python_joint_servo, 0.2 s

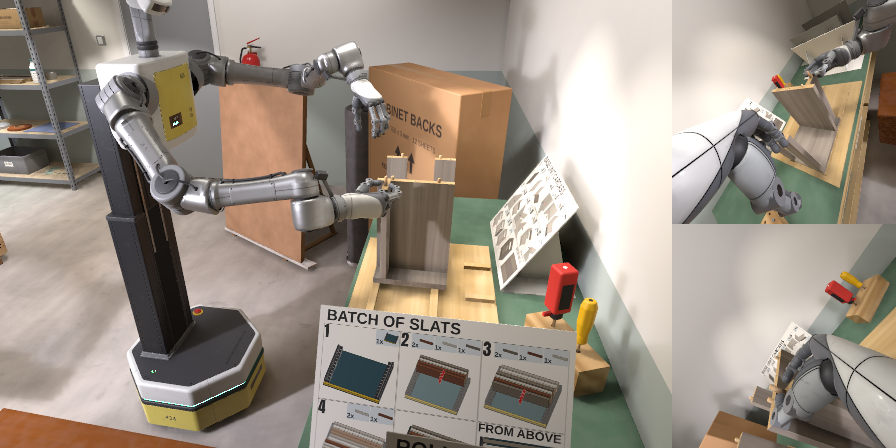R joints 44 44 -17 59 124 -37 27, 855 -321 1046, 27 96 8, 96 -25 -15, 7, tips 17 34 122, 18 68 124, 7 47 79, -11 44 70. L joints 77 28 -50 83 62 -75 24, 763 -24 1099, 0 0 -100, -77 64 0, 67, tips 12 -9 134, 25 -93 135, 7 -93 136, -12 -93 132. Torso joints 862. Base. Camera 976 -1449 1509, -20 87 -45, 98 20 -3
right.servo_j([0.772, 0.765, -0.292, 1.037, 2.157, -0.642, 0.470])
right.gripper.move(0.007)
right.move_thumb(0.017, 0.034, 0.122)
right.move_index(0.018, 0.068, 0.124)
right.move_middle(0.007, 0.047, 0.079)
right.move_ring(-0.011, 0.044, 0.070)
left.servo_j([1.337, 0.484, -0.866, 1.444, 1.084, -1.307, 0.420])
left.gripper.move(0.067)
left.move_thumb(0.012, -0.009, 0.134)
left.move_index(0.025, -0.093, 0.135)
left.move_middle(0.007, -0.093, 0.136)
left.move_ring(-0.012, -0.093, 0.132)
torso.move(0.862)
base.move(0.000, 0.000, 0.000)

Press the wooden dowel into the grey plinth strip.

right.move_thumb(0.017, 0.034, 0.123)
right.move_middle(0.006, 0.047, 0.079)
right.move_ring(-0.011, 0.044, 0.071)
left.move_thumb(0.012, -0.008, 0.134)
left.move_index(0.026, -0.092, 0.135)
